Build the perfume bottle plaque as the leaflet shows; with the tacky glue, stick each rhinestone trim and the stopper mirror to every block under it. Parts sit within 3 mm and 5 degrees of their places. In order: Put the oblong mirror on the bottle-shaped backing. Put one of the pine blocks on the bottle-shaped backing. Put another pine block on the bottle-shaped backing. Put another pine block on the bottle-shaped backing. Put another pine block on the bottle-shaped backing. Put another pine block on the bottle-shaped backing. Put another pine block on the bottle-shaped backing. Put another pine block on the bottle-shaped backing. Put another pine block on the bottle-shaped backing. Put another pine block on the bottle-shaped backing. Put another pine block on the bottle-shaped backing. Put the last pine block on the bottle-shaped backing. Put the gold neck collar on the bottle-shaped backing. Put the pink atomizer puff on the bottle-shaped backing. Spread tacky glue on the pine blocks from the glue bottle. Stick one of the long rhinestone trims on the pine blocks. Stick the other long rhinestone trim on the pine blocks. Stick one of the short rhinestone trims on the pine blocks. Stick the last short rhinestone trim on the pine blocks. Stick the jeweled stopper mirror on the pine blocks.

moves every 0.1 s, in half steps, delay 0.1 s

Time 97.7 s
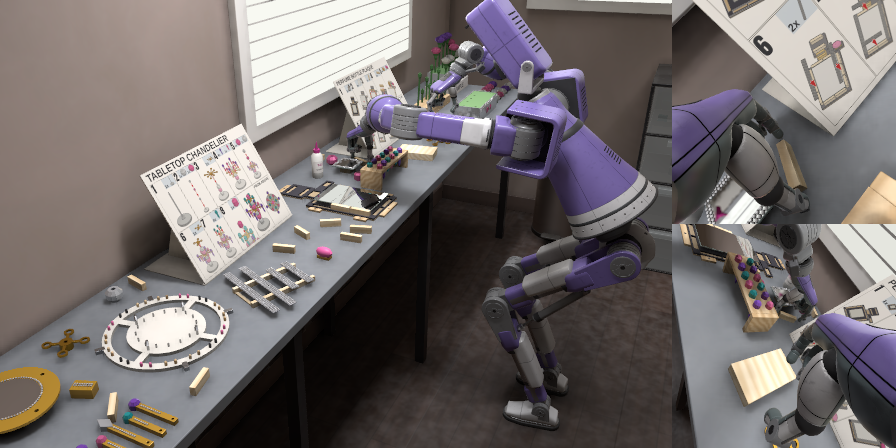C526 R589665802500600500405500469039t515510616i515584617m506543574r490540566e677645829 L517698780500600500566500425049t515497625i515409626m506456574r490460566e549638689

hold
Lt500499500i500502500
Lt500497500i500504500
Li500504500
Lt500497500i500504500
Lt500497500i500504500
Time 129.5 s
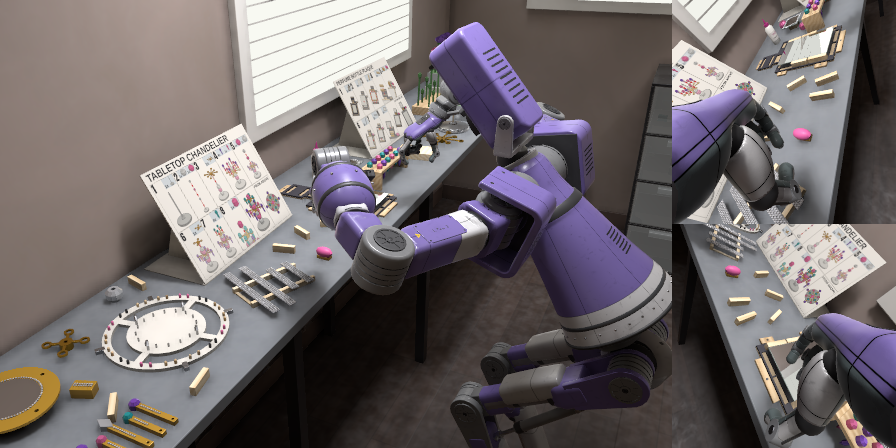C526 R557665685500600500403500477039t515510616i515584617m506543574r490540566e647644704 L496665587500600501522501403011t518472606i518435608m507457574r490460566e521636495

R473514472500538500500t501511491i501490491
R464520461500552500500t501511492i501490492
R462522458500558500500t501509497i501491498
R459522457501560502500t502510499
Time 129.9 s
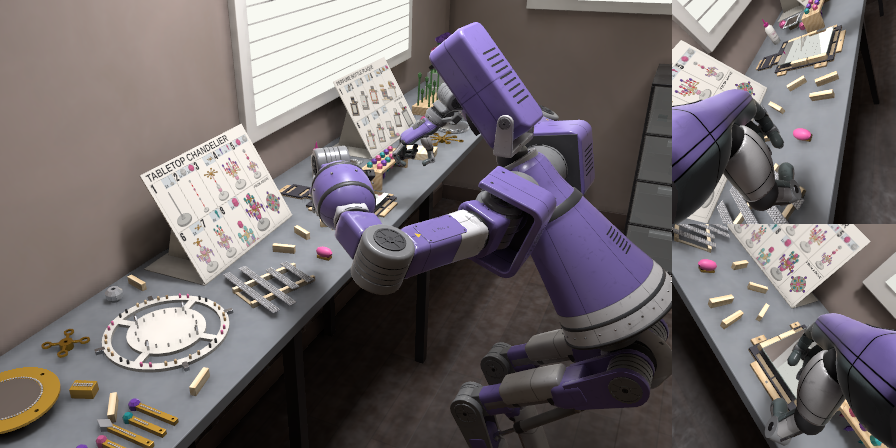C526 R551668679500600500400501507023t516520607i516573608m506543574r490540566e638646706 L496665587500600501522501403011t518472606i518435608m507457574r490460566e521636495

R458522456501562502500i500495500
R457522454500562500500t500502500i500499499
R458522456500560500500t499495500i500496499m500500499r500500499e383500484
R458524456500562500500t499496500i500498500m500500501r501500500e381488473
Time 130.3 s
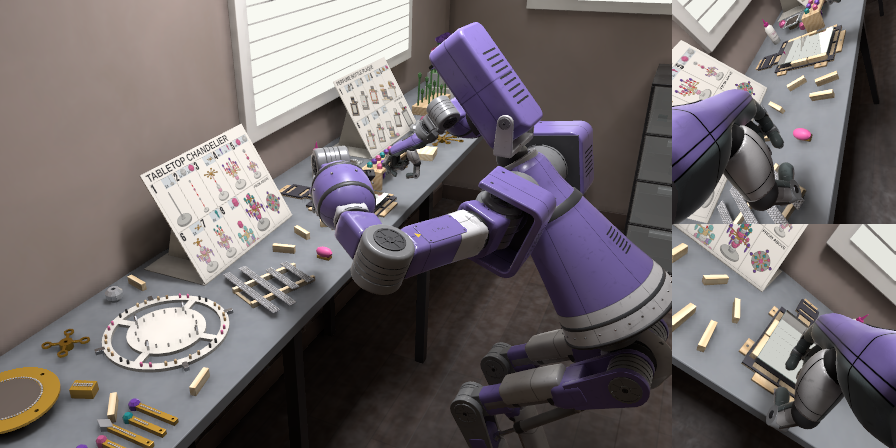C526 R542673669500600500414500551013t517527607i517568608m506543574r490540566e614647704 L496665587500600501522501403011t518472606i518435608m507457574r490460566e521636495

R460522455500562500500t500502500i500497500m500500501e389468466
R458522456500562500500t501504500m500500501r500500501e396450459
R459524457500560500500t501500500i500499500e401448449
R459524457500560500500t500501499i500497499m500500498r500500499e405454439
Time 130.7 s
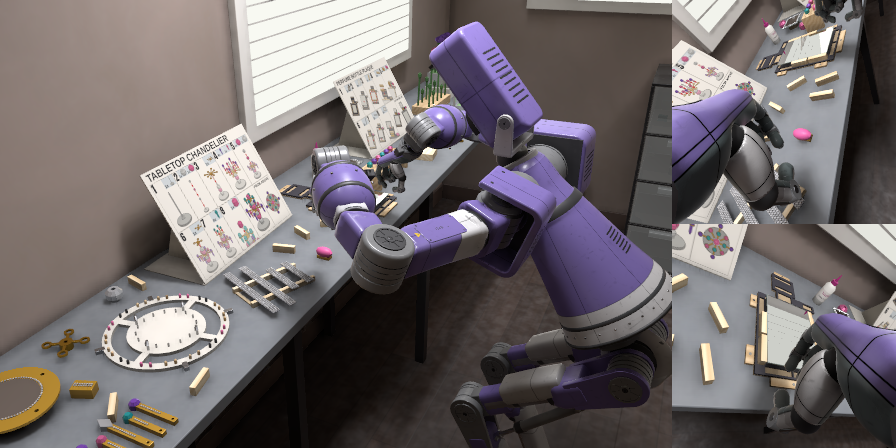C526 R533678660500600500446500584012t517527607i517566608m506543574r490540566e591639695 L496665587500600501522501403011t518472606i518435608m507457574r490460566e521635494

R461524456500562500500t500501500i500499500m500501500r500499500e412452432
R462528458500562500500t500502499i500498499r500500499e421454427
R463532460501560502500t500502500m500500498r500500498e429464424
R468532468500554500500t500501500i500501500m500500501r500500501e443478432
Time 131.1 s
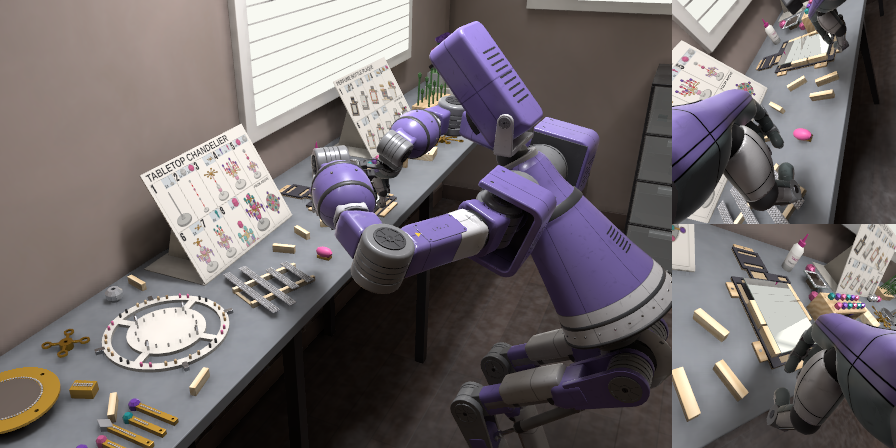C526 R524685650500600500489500599011t517528606i518564607m506544574r490540565e574630679 L496665587500600501522501403011t518472606i518435608m507457574r490460566e521636494

R474526474500546500500i500501501m500500501r500500501e457480439 Le500502500
R486514485501526502500e479486466
hold
R500500500
